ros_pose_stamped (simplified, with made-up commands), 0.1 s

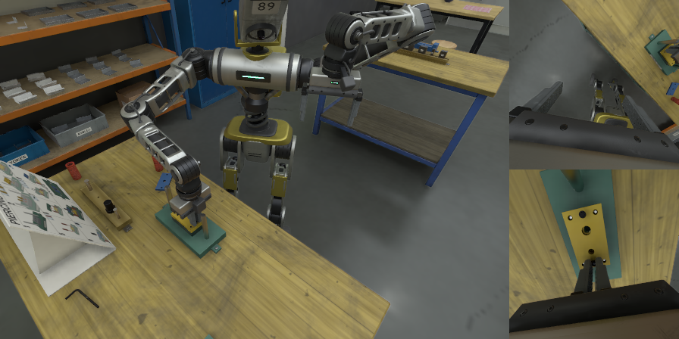R 505 -102 73, 0 0 -100, -88 48 0, 8. L 354 237 390, 0 0 -100, 0 -100 0, 110. Base. Camera 1007 169 776, -73 -13 -67, -19 98 1
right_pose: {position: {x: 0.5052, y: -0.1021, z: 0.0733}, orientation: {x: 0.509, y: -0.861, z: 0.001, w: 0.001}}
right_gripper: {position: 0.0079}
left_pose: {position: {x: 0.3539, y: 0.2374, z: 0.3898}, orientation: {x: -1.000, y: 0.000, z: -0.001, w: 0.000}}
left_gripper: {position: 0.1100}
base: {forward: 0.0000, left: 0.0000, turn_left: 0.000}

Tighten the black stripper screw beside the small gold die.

right_pose: {position: {x: 0.5065, y: -0.1022, z: 0.0733}, orientation: {x: 0.298, y: -0.955, z: 0.000, w: -0.003}}
right_gripper: {position: 0.0004}
left_pose: {position: {x: 0.3541, y: 0.2376, z: 0.3896}, orientation: {x: -1.000, y: 0.000, z: -0.001, w: 0.000}}
base: {forward: 0.0000, left: 0.0001, turn_left: 0.001}
